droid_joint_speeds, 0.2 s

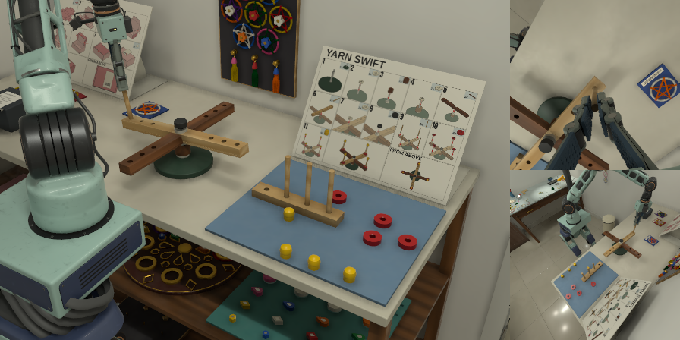R joints -52 44 -29 75 16 68 62, 519 309 966, 1 -8 -100, 63 78 -6, 11. Torso joints 339. Base. Camera -554 -721 1610, 73 43 -54, 50 -86 0

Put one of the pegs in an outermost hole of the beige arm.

[0.06, -0.28, 0.02, 0.16, 0.05, -0.02, -0.12, 1.00, 0.000, 0.000, 0.000, 0.00]
